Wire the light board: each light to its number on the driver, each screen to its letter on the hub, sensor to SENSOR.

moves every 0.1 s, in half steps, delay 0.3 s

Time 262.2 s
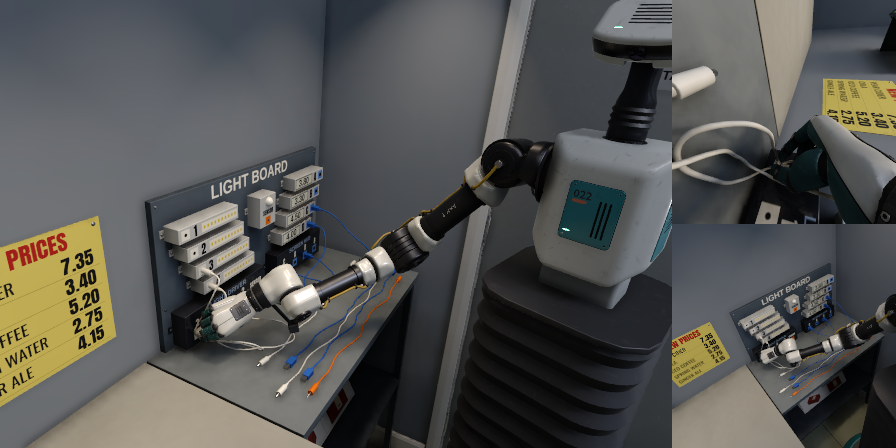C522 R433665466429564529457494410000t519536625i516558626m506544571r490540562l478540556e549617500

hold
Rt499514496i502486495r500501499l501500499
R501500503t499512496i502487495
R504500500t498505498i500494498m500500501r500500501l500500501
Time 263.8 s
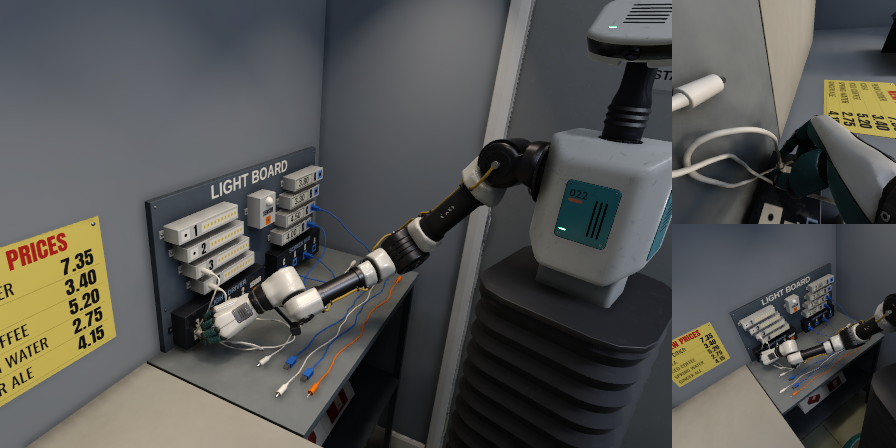C522 R435666466429564530457495410009t515530624i515564626m507544574r490541565l478539560e550618501

R497492501t500505500i501494500
Rt500504500i501494500r500499501
Rt500499500i501494500
Rt500502499i500497499
R499498502t500510497i501491496m500500499r500500499l500500499
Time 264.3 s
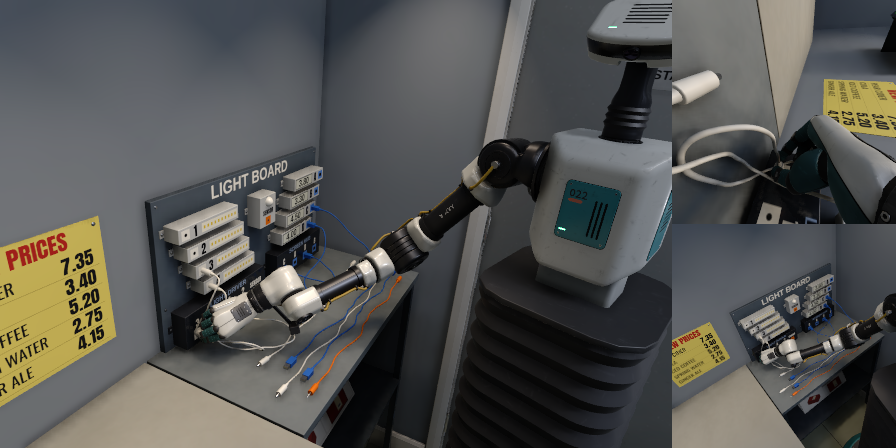C522 R434666466429564530457495410002t515534625i516558626m507544574r490541565l478539560e550617500

R497498503i501491497m500500498r500501498l500500498
R497498503r500500497
R496498505m500500498r500501498l501501498
R493498506
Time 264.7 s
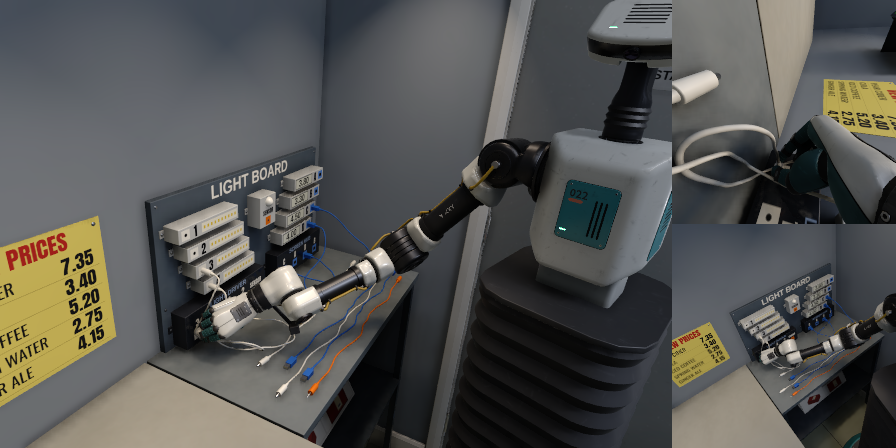C522 R434666466429564530457495410000t516535624i516555625m507544573r490540566l478539559e550617500

R490498507
R487498509
R486498511
R483498514
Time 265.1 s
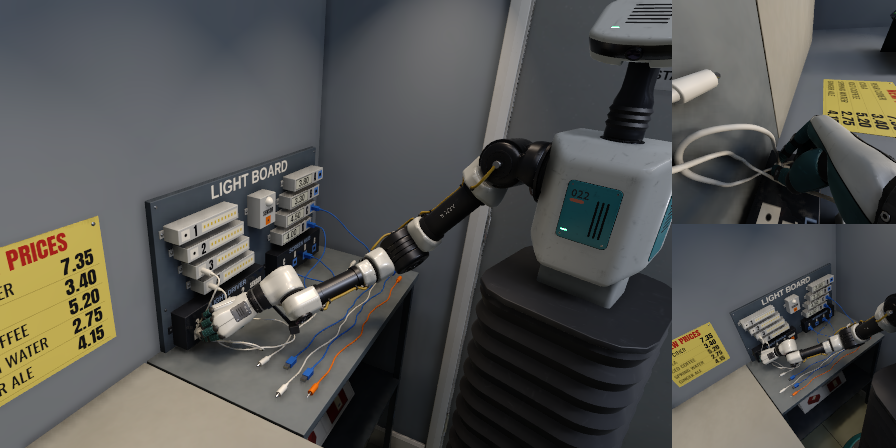C522 R434666466429564530457494410000t516536624i516555626m507544571r490541563l479540557e550617500

R480498515
Rt498510497i502489496m500500499r500500499l500500499
Rt498511497i502487495
Rt498513496i502486495r500500498
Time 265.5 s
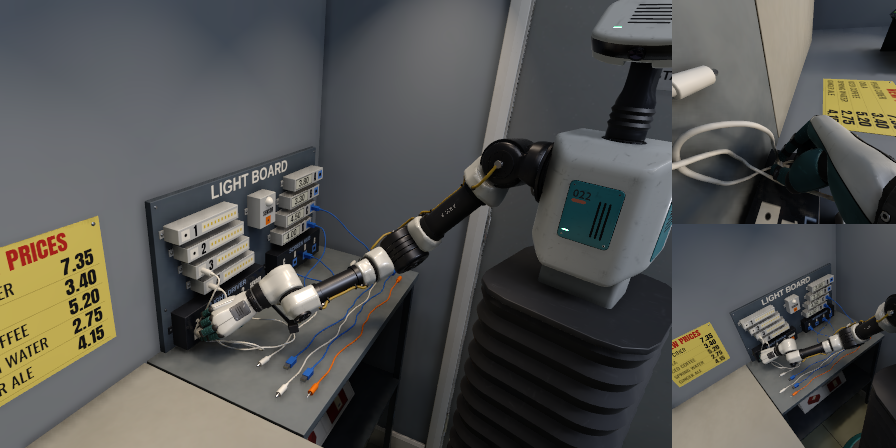C522 R433665467429564530457494410000t519536624i516558626m507544571r490541563l479540557e549617500

Rt499514496i503485495m500500499l500500499
Rt499515495i503484494m500500498
R498500504t498513496i502486495m500500499
R504500502t498504498i500494497m500500502r500500502l500500501
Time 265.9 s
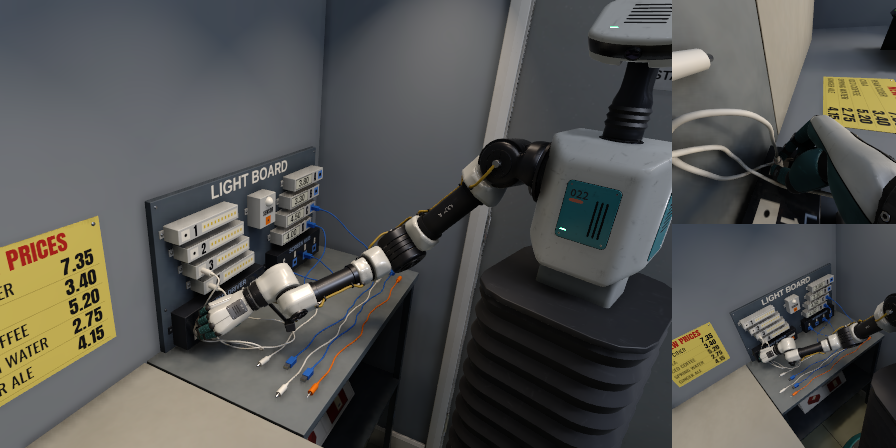C522 R431665467429564529457494410000t518536625i516558626m507544570r490541562l479540556e548616500

R506500501t497495500i499505499m500499504r500499503l500500502
Rt498492500i500508499m500500505r500499504
R507496499t498491500i499507499m500500502r500500502l500500502
R511490496i499506500m499500502r500500502
R518482490t500498500i500502500
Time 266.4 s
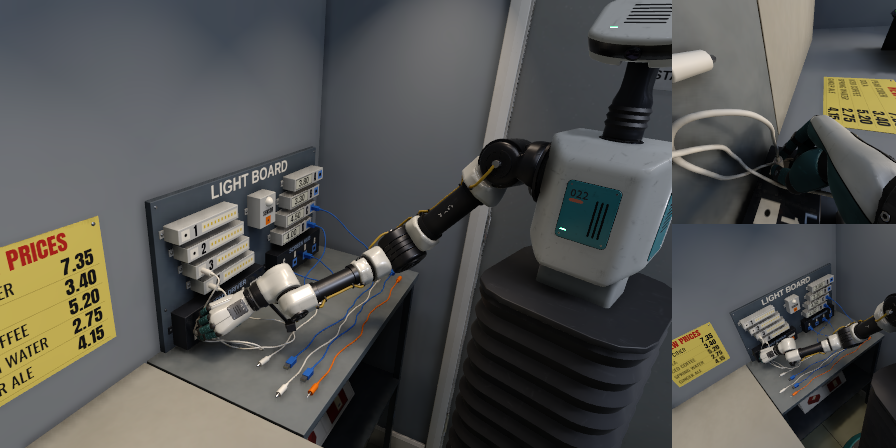C522 R431666468429564530457495410002t517535624i515560626m507544571r490541563l478540557e548616500

R528474486
R539468482i500499500l501499501
R544464480
R538468484
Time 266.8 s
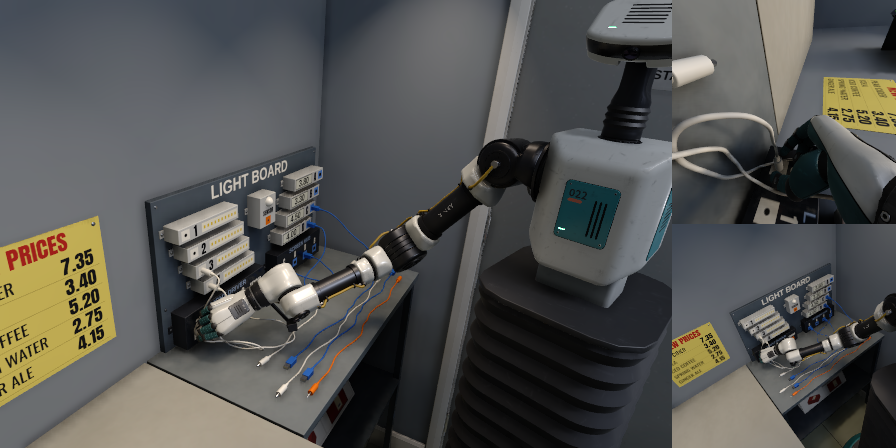C522 R433665467429564530457495410014t515527624i515567625m506543574r490540566l478540558e549616501

R522480490
hold
hold
hold
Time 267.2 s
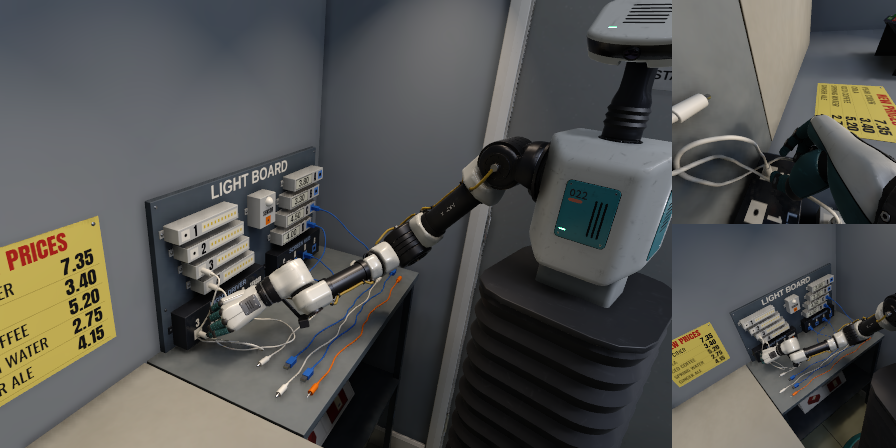C522 R440659464429564530457495410013t515527624i515566625m506543575r490540566l479539559e553616508

hold
hold
R501498498
hold
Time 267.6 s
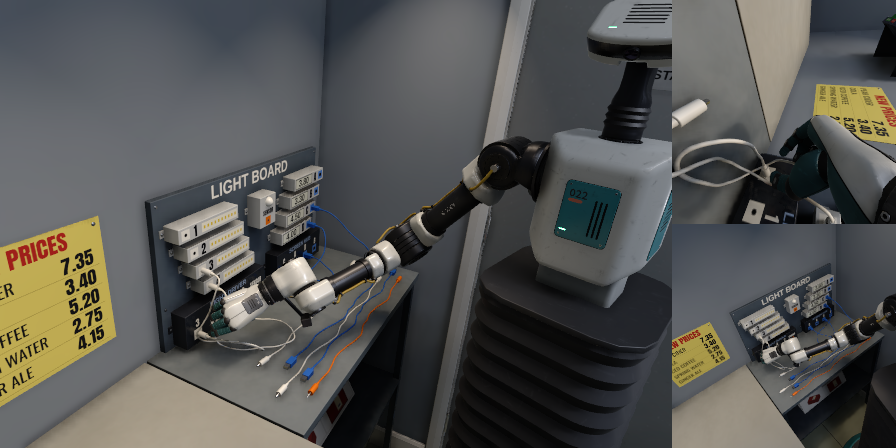C522 R441658463429564530457495410013t515527624i515566625m506543575r490540566l479539559e553616508

hold
hold
R514494502503490493500t500503500i500498500m500500499
R531490503508478488500t501510498i501492498m500500497r500501498l500500499
R547492499512464483500t500504499i500497499m500500499r500500499l501500500
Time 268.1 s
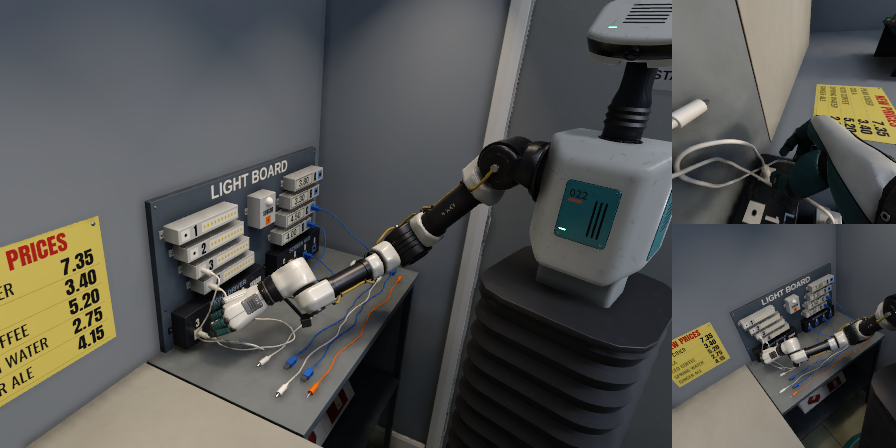C522 R440658463429564530457495410013t515527624i515566625m506543575r490540566l479539559e553616508

R555498494512456477500t500498500i500501500m500500501r499500500l500500501
R561502486513450475500r500500501l500500501
R563502482511448474500
R566504479511448474500i499501501
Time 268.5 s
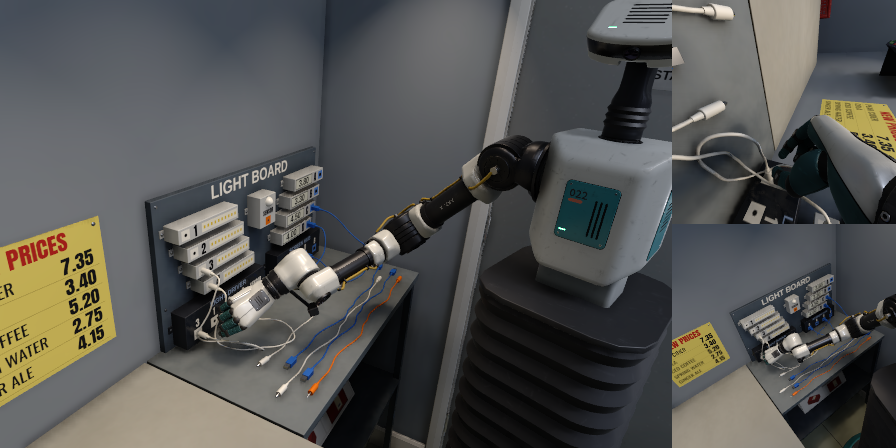C522 R447658463431569522472503404004t515533623i516562624m506543573r490540565l479539559e553611515

R566504479509448475500
R568514491508446477500
R566522505505446478500
R554528517502446481500
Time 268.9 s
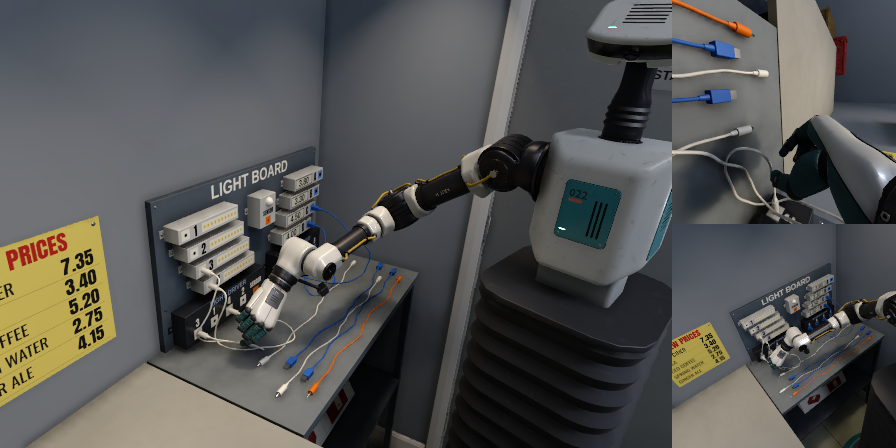C522 R459660459438578505508512401011t515529624i515566625m506543574r490540566l479539560e548599525

R536524523497446488500
R514512517488446492500
R501502512481448498500
R495498506475450502500
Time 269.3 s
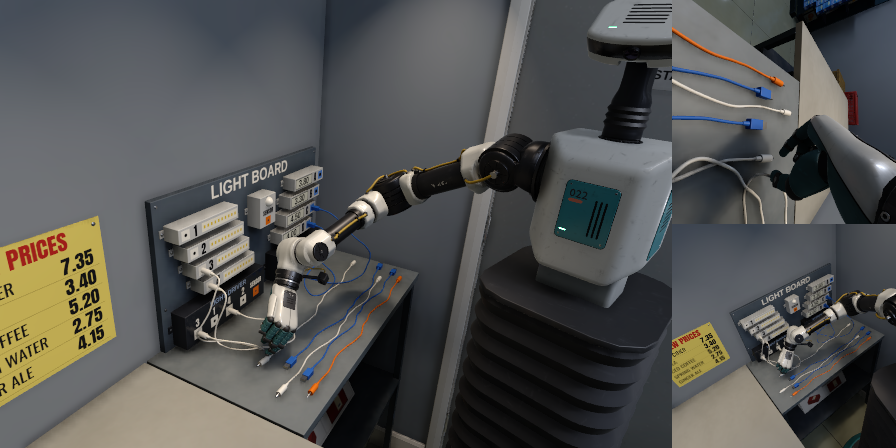C522 R471665460450586487543512411011t515529624i515566626m506543574r490540566l479539560e543589528

R498498505473452506500
R500500504475460506500
R503500503480470506500
R504500502487484505500
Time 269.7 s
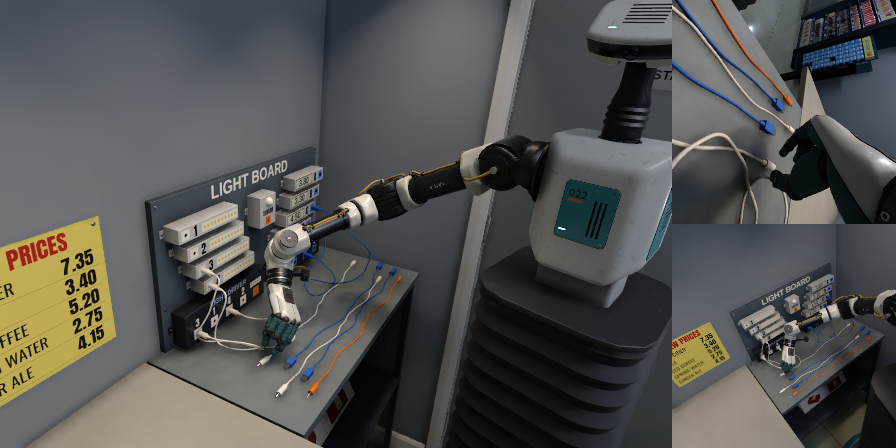C522 R471666461459582460571501430011t515528624i515566626m506543574r490540566l479539560e540592523

hold
hold
hold
hold
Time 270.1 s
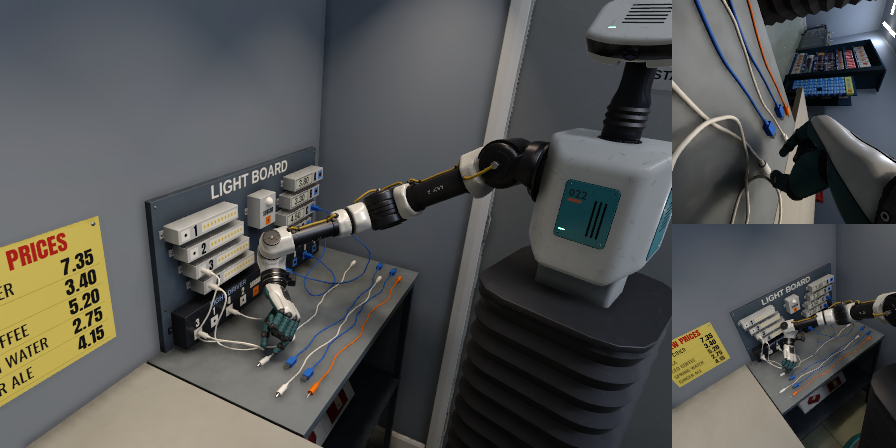C522 R472666461465574443583496444011t515528624i515566626m506543574r490540566l479539560e537596516

R495506496493500506500
R491514491484500512500
R490524489482500512500
R494528493488500508500
R498528495494500504500
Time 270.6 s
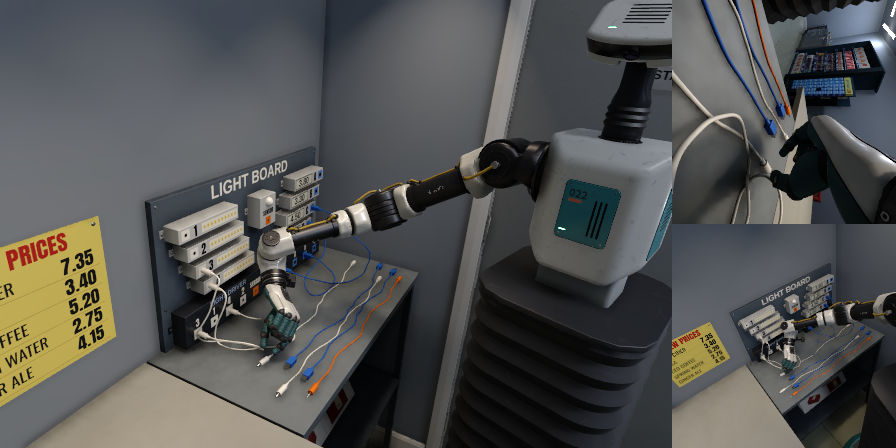C522 R471667461463572441583497444011t515529624i515566626m506543574r490540566l479539560e537597515

R502524496497500503500
hold
R503504499
Rt503499501
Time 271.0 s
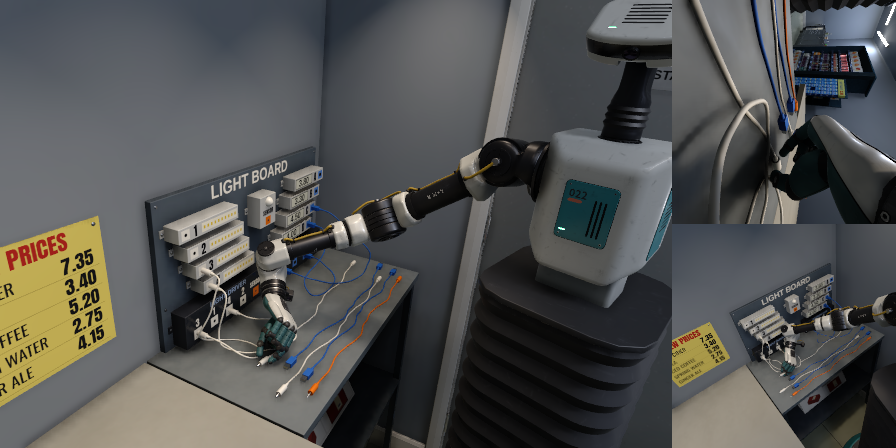C522 R469673460460565435583496445011t515529624i515566626m506543574r490540566l479539560e536601509

Rt504499501
R503500497t505498501
Rt506498501
Rt506497501
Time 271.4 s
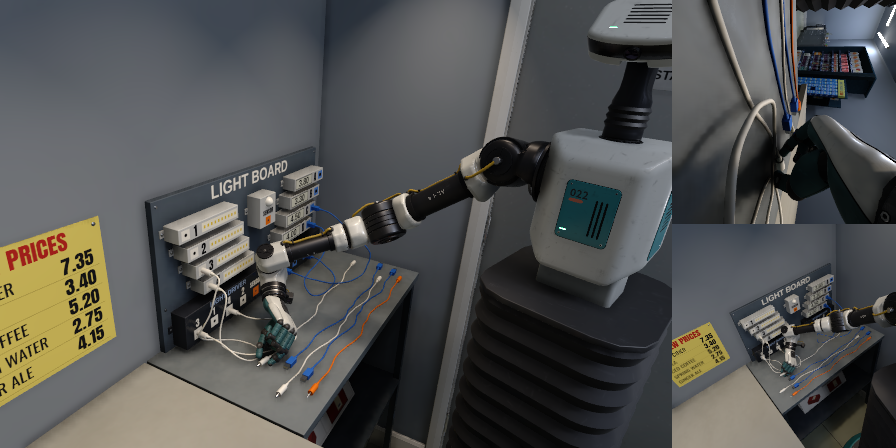C522 R469674460459564435583497445010t512530624i515566626m506543574r490540566l479539560e536602506

Rt504504501i501494500
Rt503504501
Rt503505500i501493499
Rt503507500i501493500
Rt503507500i500493500
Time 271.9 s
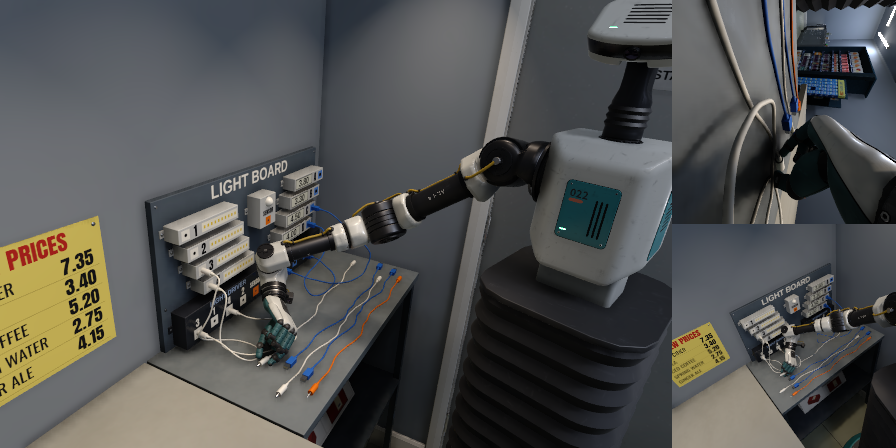C522 R469674460459564435583497445009t512530624i515565626m506543574r490540566l479539560e536602507

Rt503507500i501493500
Rt503508498i501491498
Rt505520494i504480493m500500497r500500498l500500498
Rt506530488i506470487r500500497
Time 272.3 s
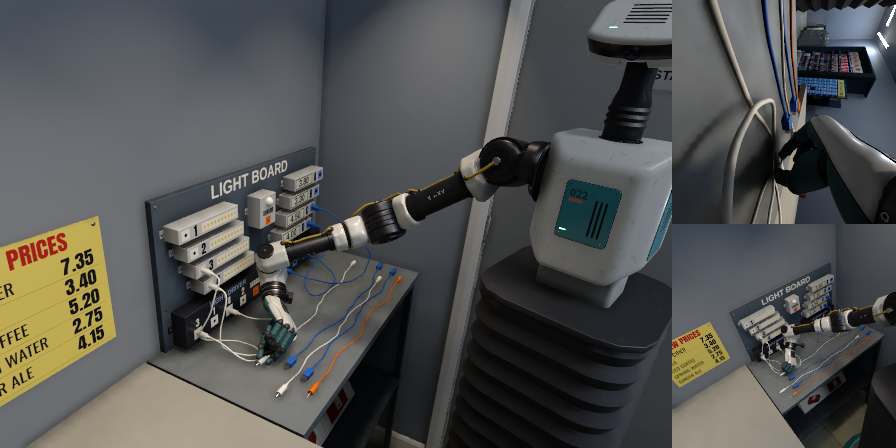C522 R469673460459564435583497445002t512534625i516559627m506543574r490540566l479539560e536602506

Rt506532487i506467485m500500497l501500497
Rm500500497r500500497l501501497
Rm500500497r500500497
Rm500500497r500500497l500500498
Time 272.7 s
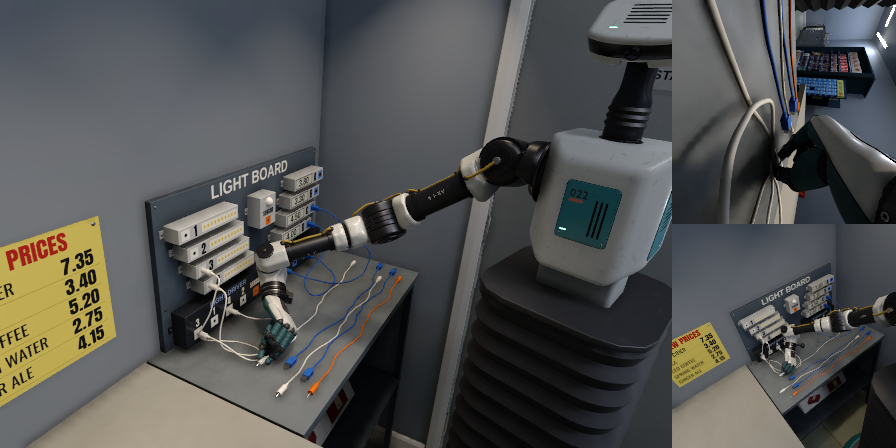C522 R469673459459564435583497445000t512536625i517557627m506543572r490540565l479539558e536602506

Rm500500497r500500497l500500498
R503498499
R503490499m500500497r500501497l500501498
R502478501
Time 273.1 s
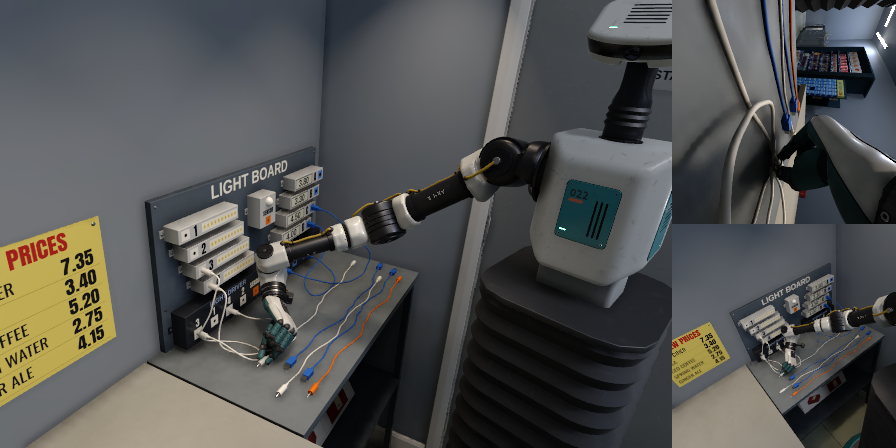C522 R469674459459564435583496445000t509537625i516556627m506543569r490540561l479540555e536602506

R503464499t509528489i505471487m501500497l500501498
R503464499t509520494i503480492m500501498r499501498l500501498
R505476498t509516496i502483494
Rm500501499l500501499
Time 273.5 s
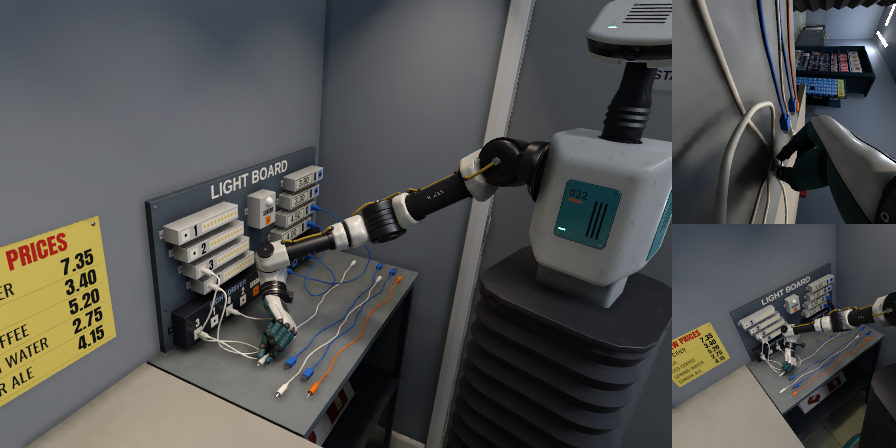C522 R469672459459564435583496444000t507537624i516555627m506543565r490541558l479541553e536601508

Rt509516495m500501499r500502499
hold
hold
hold
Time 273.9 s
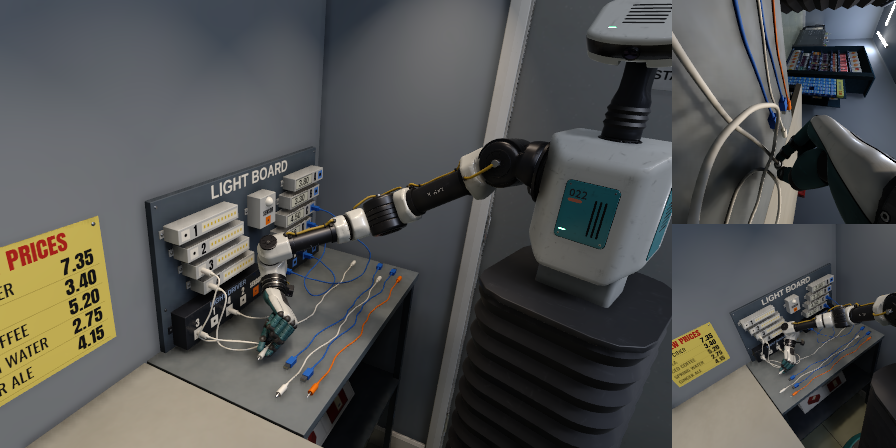C522 R469668460459564435583497444000t507536625i516555627m506544563r490542556l478542551e537599512

R503510499
R502522496
R502524496
R503514497
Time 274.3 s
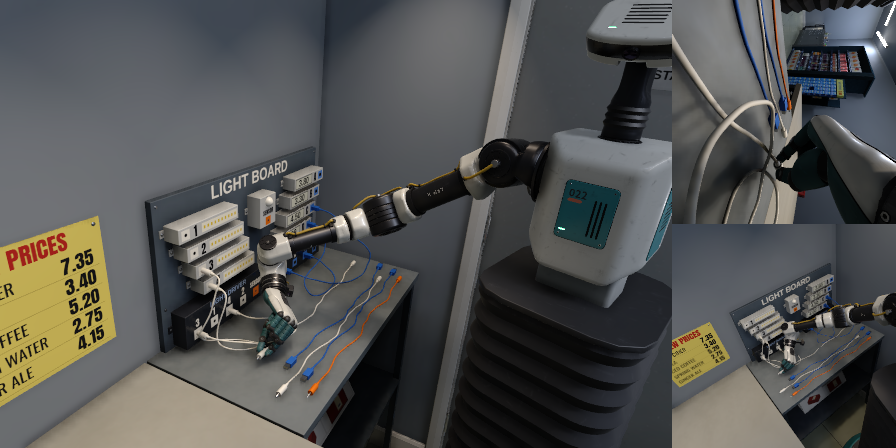C522 R469668460459564435583497444000t509535625i516555627m506545562r490543556l478542551e537599512

R503506499
R504500500
hold
hold
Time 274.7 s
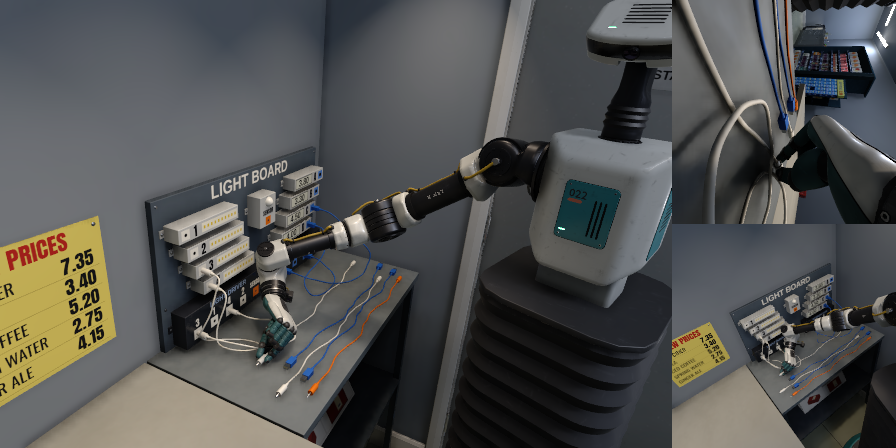C522 R469673459459564435583496445000t509535625i516555627m506545562r490543556l478542551e536601508

hold
hold
hold
R503494499
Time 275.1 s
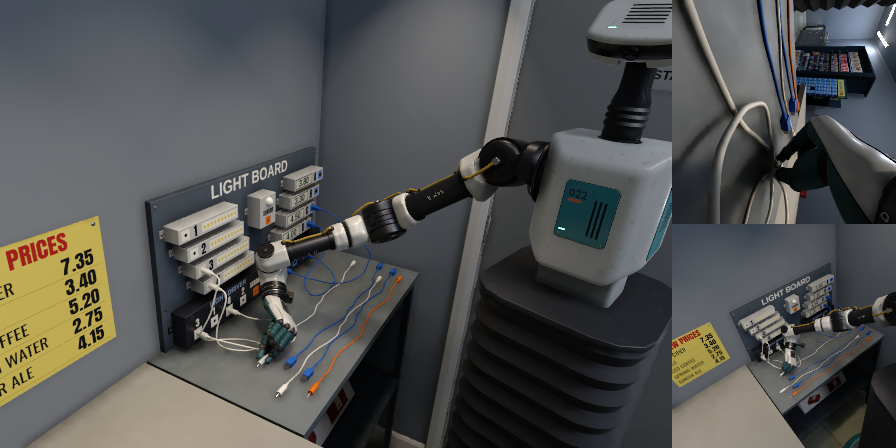C522 R469673459459564435583497444000t509535625i516555627m506545562r490543556l478542551e536602507

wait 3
Rt507516495i502485495m500500501r500499501l500499501
Rt507507498i501495498m500499505r500498504l501498502
Rt506497499i499507499m500497508r500498507l501499505
Rt506494499i499511499m500499507r500498508l501498505
Rt504494499i499511498m500500506r500500504
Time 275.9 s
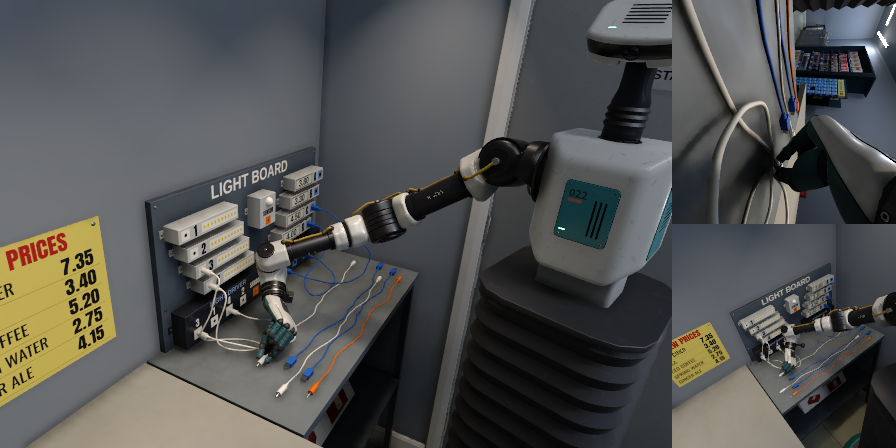C522 R469673459459564435583497444000t509535625i516555626m506545563r490543556l478542551e536602508

Rm500501504r500500502l500500502
Rt500498500i500503500r500500502l500500502
Ri500500501m500500502
Rl500500502
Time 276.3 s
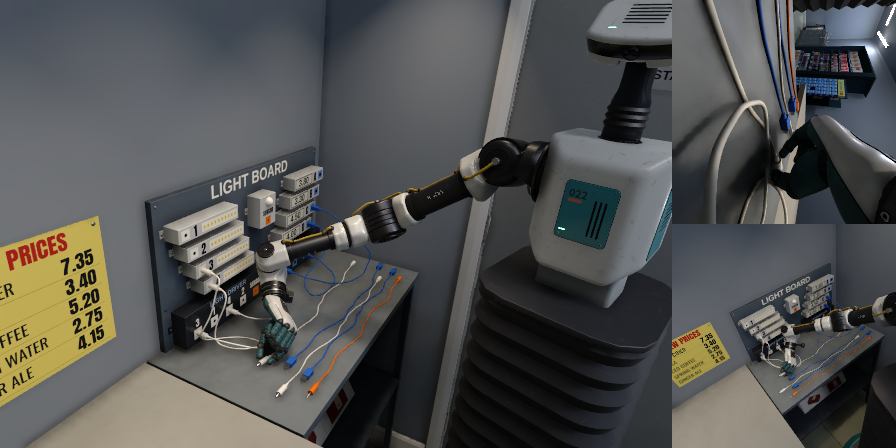C522 R469673459459564435583497444010t515529624i515565625m506543572r490541564l479539557e536602508

Ri500499500
Rl500500501
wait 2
R511470509
R521450516
R522454514
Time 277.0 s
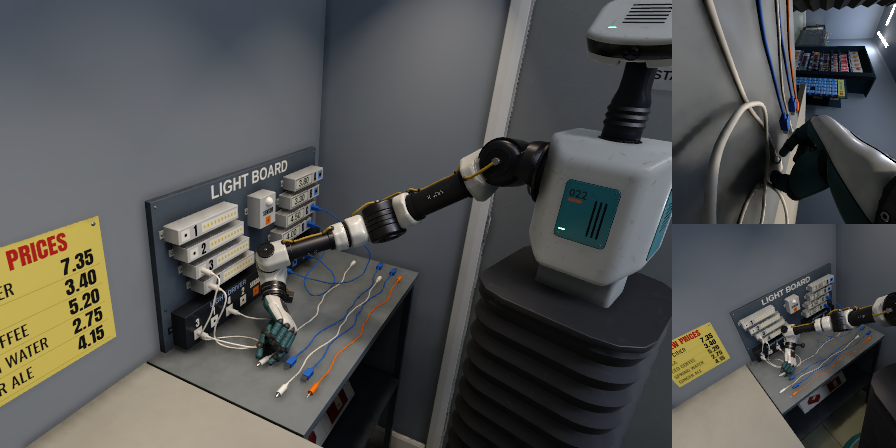C522 R469673459459564435583497444011t515528624i515566625m506544574r490540566l478539559e536602508

hold
hold
hold
R502496496
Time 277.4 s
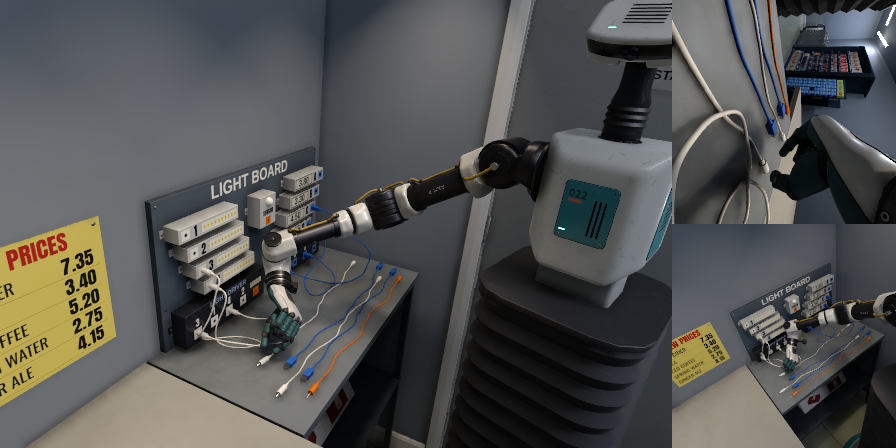C522 R472667462459565435583497444012t515528624i515566625m506544575r490540566l478539559e538597517

hold
R497500497
R491506491500502500500
R489516486
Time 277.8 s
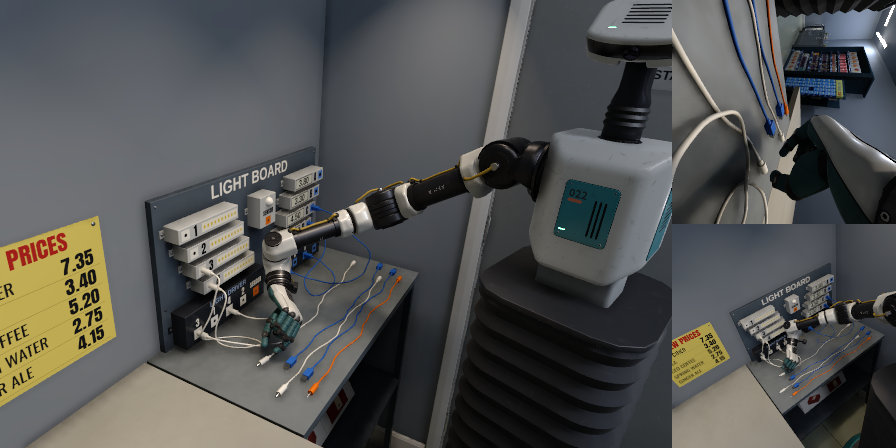C522 R472666461459564435583497444012t515528624i515566625m506544575r490540566l478539559e538596518

R491524487500502500500
R495528491500502500500
R498526495
R501516498
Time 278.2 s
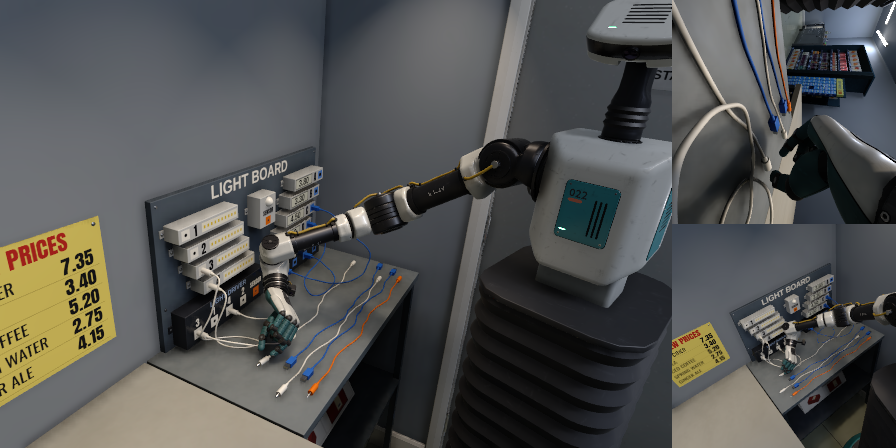C522 R470669460459564435583496444012t515528624i515566625m506544575r490540566l478539559e538598514

R503506499
hold
hold
Rt502504500i500495500
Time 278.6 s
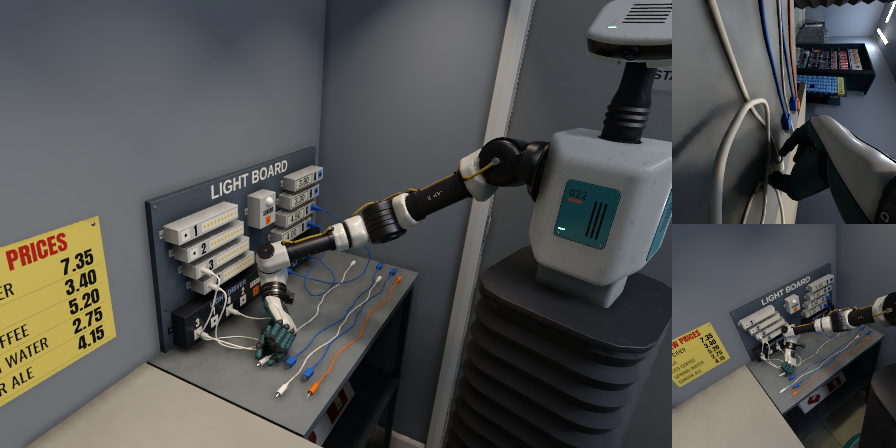C522 R469674459458564435582496443011t513528624i515566625m506544575r490540566l478539559e536602507

hold
Ri500495500
Rt502504501i501493500
R503500499t502504500
Rt502505500i501492499
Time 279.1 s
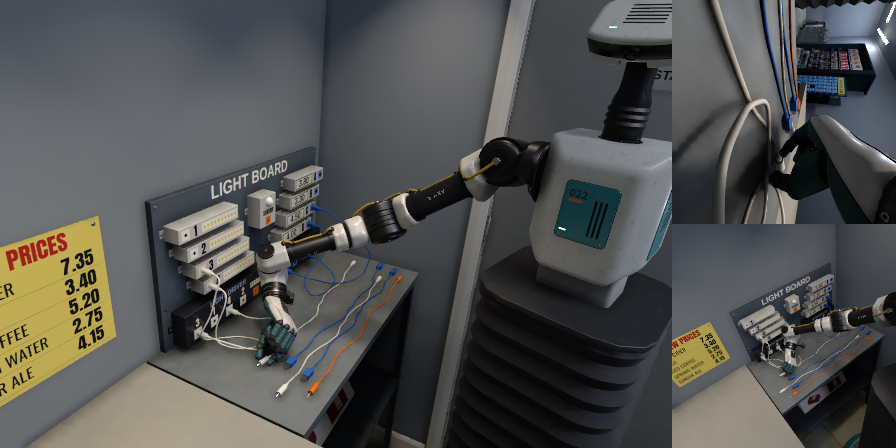C522 R469674459458564435582496443009t513530624i515564626m506544575r490540566l478539559e536602507

Rt501506500i501491499
Rt501505500i501491499
Rt502509497i502487496m500500499l501500499
Rt503519492i504478490m500500497r500500497l501500498
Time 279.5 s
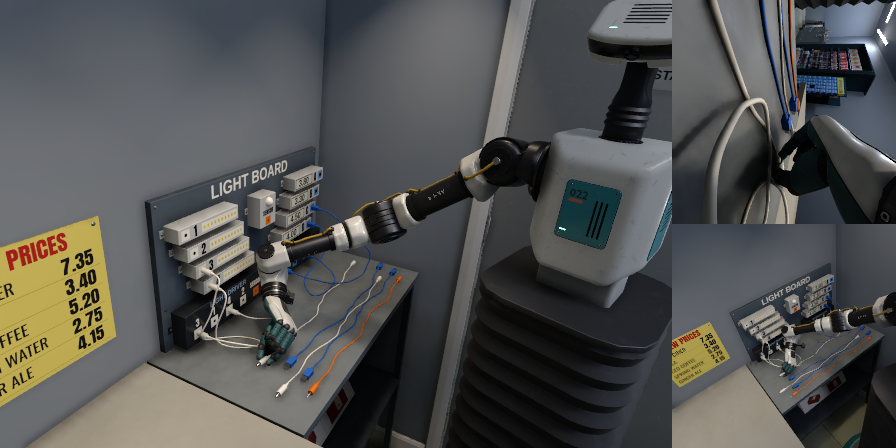C522 R469674459458564435582496443003t514534624i515560627m506544575r490540566l478539559e536602507

Rt504526488i506470485l501500497
Rm500500497r500500497
Rt504526489i506470486m500500497r500500497l500500498
Rm500500497r500500497l500500498
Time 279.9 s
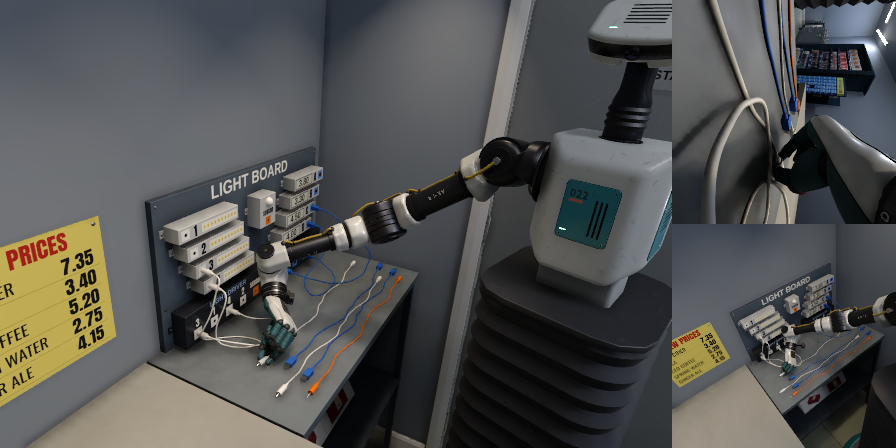C522 R469674459459564435582496443000t514536624i516558627m506544573r490540565l479539558e536602507

R502500501m500500497l500501498
R502494501m500500497r500500497l501501498
R502484501
R503470499m500500497r500501497l500501498
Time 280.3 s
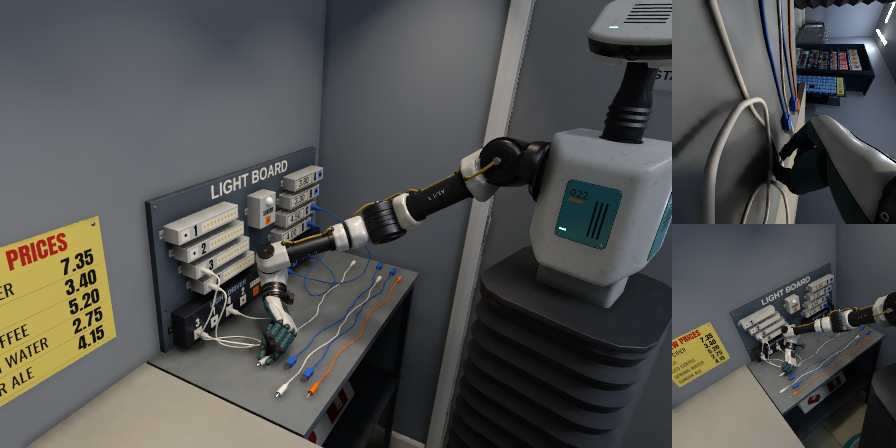C522 R469674459459564435582496443000t514537624i516558626m506544570r490540561l479540555e536602507

R503460499t503519493i504477490m500500497l500500498
R503468497t503511496i503484494l500500498
Rm500501498r499501499l500501499
Rm500501498
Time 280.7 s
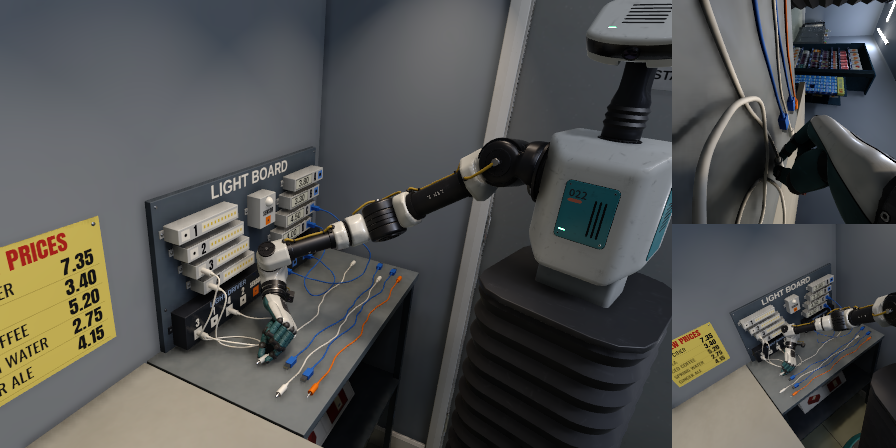C522 R469672460458564436582496443000t514536624i516557626m506544566r490541558l479541553e537601510

R503496499t503513496r499501499
hold
hold
R501490478t503514496i502486495r500501499
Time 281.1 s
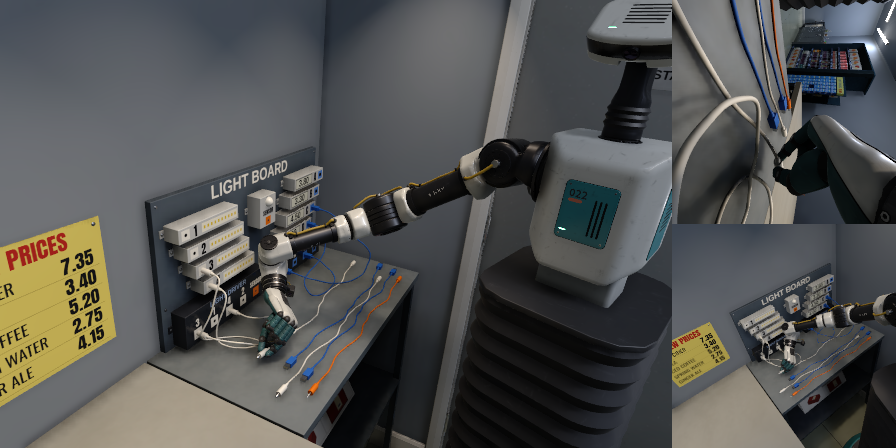C522 R469668459458564436582496443001t514535624i517557626m506545563r490542557l478542551e537599513

R501482454
R500472428
R500468417
R497466409
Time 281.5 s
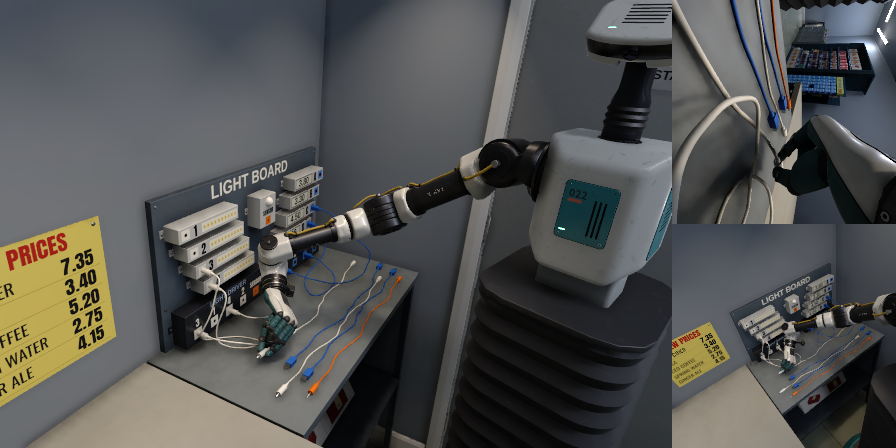C522 R469668459458564436582496443001t514535624i517557626m507545563r490542556l478542551e537599513

R498464407
R498464407
R500464408
R497466409
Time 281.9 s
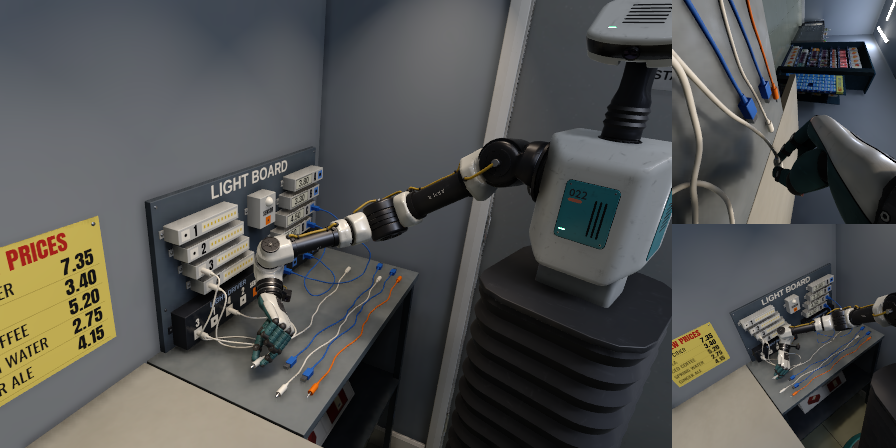C522 R468663443458564436582496443001t514535624i517557626m507545563r490543556l478542551e537602509

R497466409
R498466407
R499466410
R500464408
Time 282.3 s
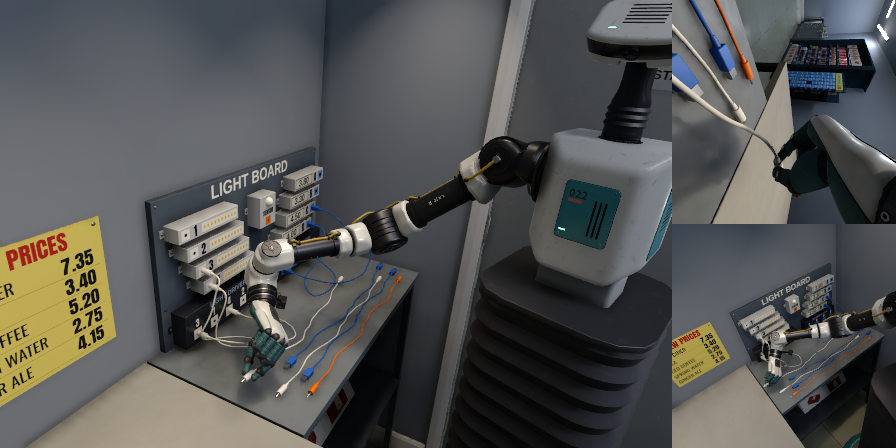C522 R467656426458564436582496443001t514535624i517557626m507545563r490543556l478542551e536606499

R499466410
R499466410
R497464413
R494460430502506501500
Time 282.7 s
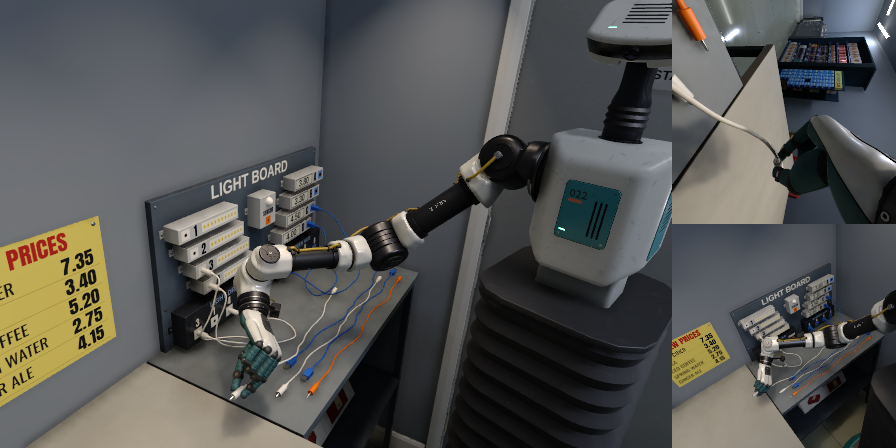C522 R466650408459564436582496443001t514535624i517557626m507545563r490543556l478542551e535610485

R490454454506516501500
R483442503513532501500
R480430550516544503500
R483426582518552504500t504515495i502484494
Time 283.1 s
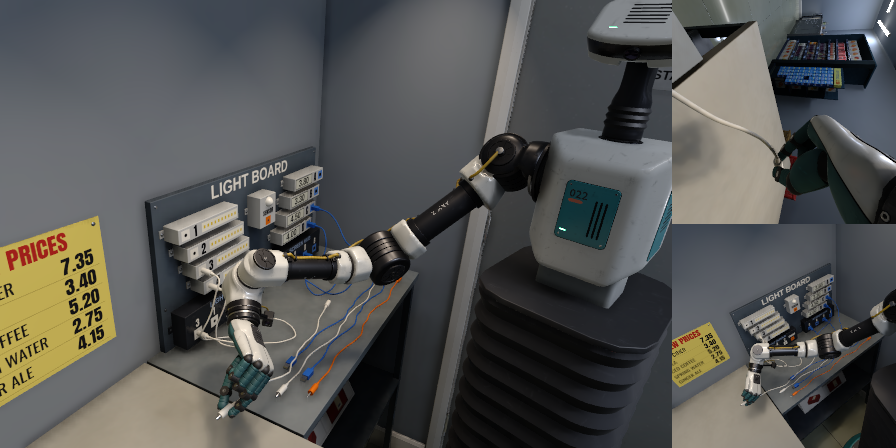C522 R464644391458565436582496442001t514535624i517557626m507545563r490543556l478542551e533609470

R487426588516556503500t504514496i501486495
R493432589516556503500t504517495i502483494
R497438591514556504500t504519493i502480492
R500450597515558505500t503522492i503477490
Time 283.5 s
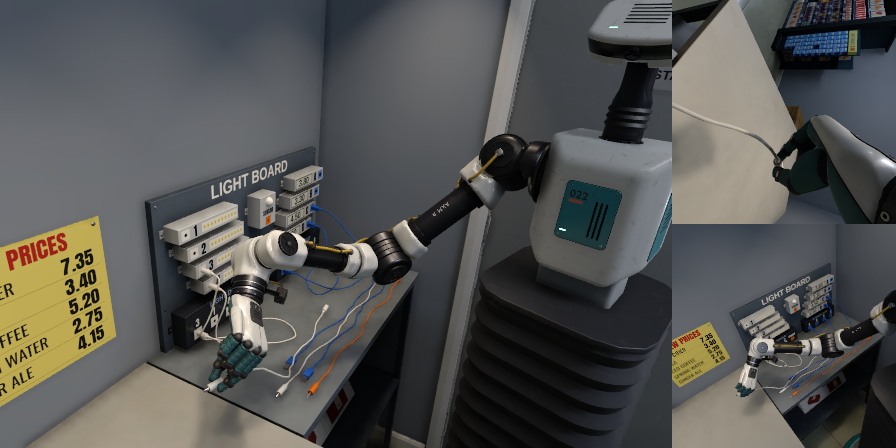C522 R460632398443570456564504423001t514535624i517557626m507545563r490543556l478542551e536611477

R501462601513558506500t504524491i505475489
R499470605513556506500t504526489i506473487
R492474606512556508500t504527488i504471486
R474478607509556509500
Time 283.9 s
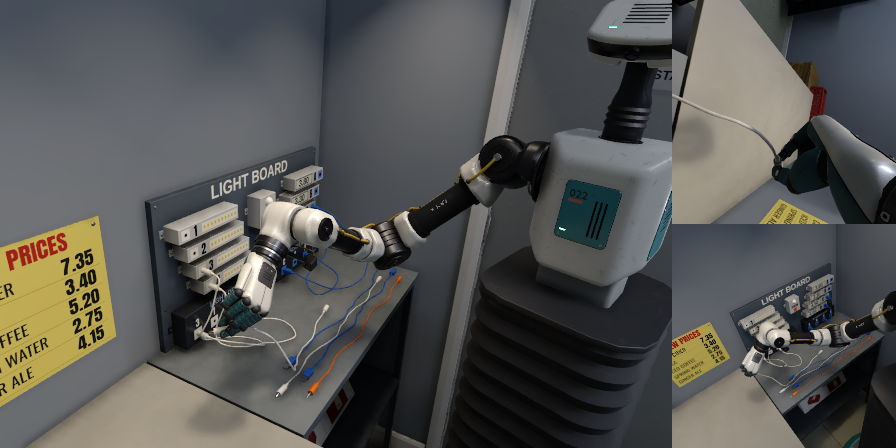C522 R458621418430571488530514406000t515536624i516557626m507545563r490543556l478542551e538610493

R454482607508556510500
R435482605506554511500t503524490i505475488
R424484595501550512500t502520492i504478490
R425488578500538511500t503523491i505475489
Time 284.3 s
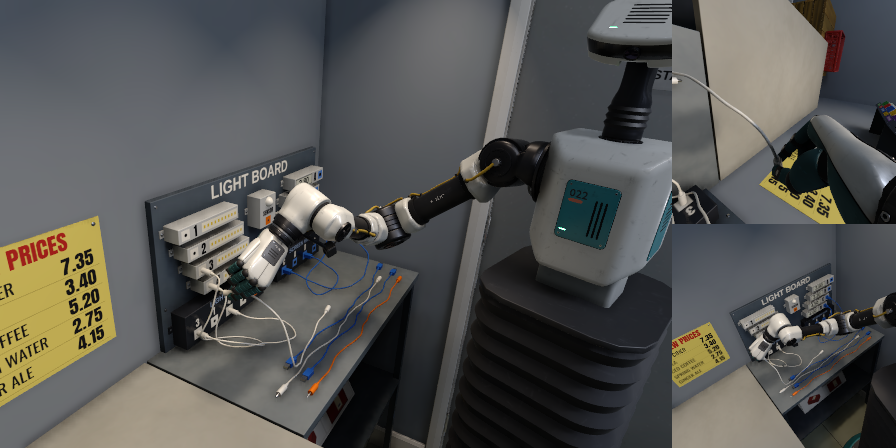C522 R456616440429567520493522403000t515536624i516557626m507545563r490543556l478542551e539604508

R437492557500526509500t503526489i505473487
R456494535500514504500t504527488i506472486
R473496516t503527488
R487496505t503520492i504478491
